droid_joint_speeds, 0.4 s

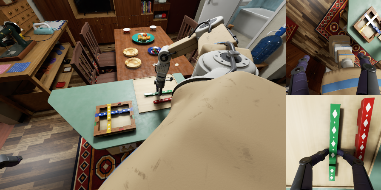R joints 88 81 -125 99 -53 -6 -29, 246 -532 28, 0 0 -100, -70 71 -1, 18, tips 0 -19 146, 0 16 147. L joints 145 18 -101 117 -69 48 -77, 274 134 397, 0 0 -100, 0 -100 0, 126, tips 0 75 146, 0 -74 147. Torso joints 563. Base. Head -55 52. Camera 60 -64 626, 35 -51 -79, -82 -57 0

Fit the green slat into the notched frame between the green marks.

[0.06, 0.04, 0.04, 0.04, -0.10, 0.00, 0.00, 1.00, 0.000, 0.045, -0.021, 0.000, -0.068, -0.039, 0.00, 0.00, 0.00, 0.00, 0.00, 0.00, 0.00, 0.00, 0.000, 0.000, 0.000, 0.000, 0.000, 0.000, 0.000, 0.000, 0.000, 0.000, 0.00, 0.00]
